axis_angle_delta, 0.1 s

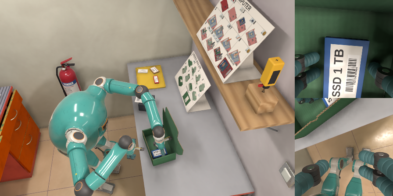R 417 -188 168, 0 35 -94, 0 -94 -35, 39, tips 0 -29 145, 12 28 146, -12 28 147. L 566 -82 20, 5 3 -100, 49 -87 0, 64, tips 0 41 145, 12 -40 147, -12 -39 146. Base. Camera 708 -869 1404, -17 66 -73, 98 20 -5

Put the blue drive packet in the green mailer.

right position: 0.1 0.0 0.0; gripper: 4.0; thumb: 0.0 -0.1 0.0; index: 0.0 0.0 0.0; middle: 0.0 0.0 0.0
left rotation: -0.08 -0.97 -0.23 0.1; gripper: 6.9; thumb: 0.0 0.1 0.0; index: 0.0 0.0 0.0; middle: 0.0 -0.8 0.1
base: 0.0 0.0 0.0
